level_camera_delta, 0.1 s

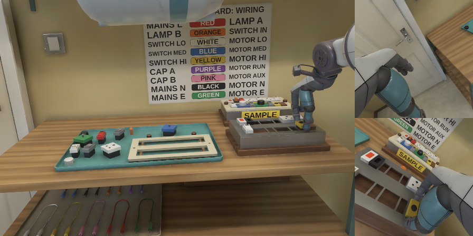R 387 314 910, 1 100 -1, -3 1 100, 27, tips 21 25 154, 22 89 155, 9 56 79. L -793 104 670, 0 100 0, 3 0 -100, 119, tips 21 14 152, 30 -130 154, 6 -130 154. Base. Camera 396, -1 30 95, 100 4 0

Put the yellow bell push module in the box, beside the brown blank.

R500489500500500500501t500500500i500501500m500499501 L500500500
